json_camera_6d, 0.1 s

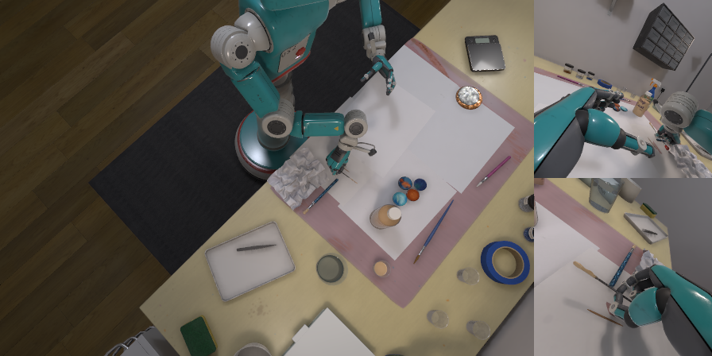R 213 -17 975, 24 47 85, -75 64 -15, 0, tips 11 25 72, 12 34 73, 5 29 44, -7 27 39, -14 27 35. L 302 -259 926, -53 84 -14, -83 -47 32, 63, tips 10 8 81, 14 -69 82, 3 -70 83, -8 -70 80, -19 -69 68. Camera 970, -2 -24 -97
{"right": {"position": [0.213, -0.017, 0.975], "rotation": [0.614, 0.600, -0.512, -0.751, 0.644, -0.146], "gripper": 0.000, "thumb": [0.011, 0.025, 0.072], "index": [0.012, 0.034, 0.073], "middle": [0.005, 0.029, 0.044], "ring": [-0.007, 0.027, 0.039], "little": [-0.014, 0.027, 0.035]}, "left": {"position": [0.302, -0.259, 0.926], "rotation": [-0.204, -0.278, -0.939, -0.826, -0.465, 0.317], "gripper": 0.063, "thumb": [0.010, 0.008, 0.081], "index": [0.014, -0.069, 0.082], "middle": [0.003, -0.070, 0.083], "ring": [-0.008, -0.070, 0.080], "little": [-0.019, -0.069, 0.068]}}

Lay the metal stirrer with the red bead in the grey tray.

{"right": {"position": [0.212, -0.019, 0.969], "rotation": [0.614, 0.601, -0.511, -0.751, 0.644, -0.146], "gripper": 0.000, "thumb": [0.012, 0.027, 0.071], "index": [0.013, 0.031, 0.071], "middle": [0.005, 0.029, 0.044], "ring": [-0.007, 0.028, 0.040], "little": [-0.014, 0.027, 0.036]}, "left": {"position": [0.302, -0.259, 0.927], "rotation": [-0.205, -0.279, -0.938, -0.826, -0.465, 0.318], "gripper": 0.063, "thumb": [0.010, 0.008, 0.081], "index": [0.014, -0.069, 0.082], "middle": [0.003, -0.070, 0.083], "ring": [-0.008, -0.070, 0.080], "little": [-0.019, -0.069, 0.068]}}
